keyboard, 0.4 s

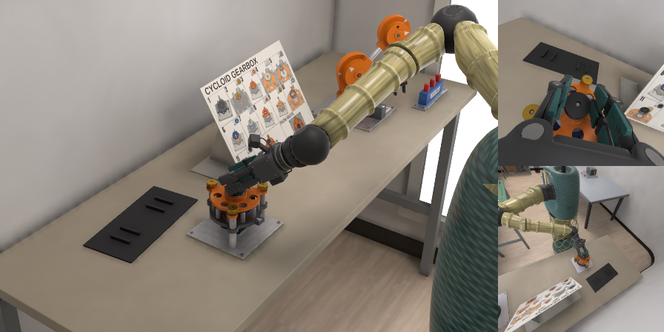R -26 888 1425, -73 59 34, 42 -1 91, 41. Base. Camera 1888, 1 51 86, 100 -1 0

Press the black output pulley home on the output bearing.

> d1 r6 x40
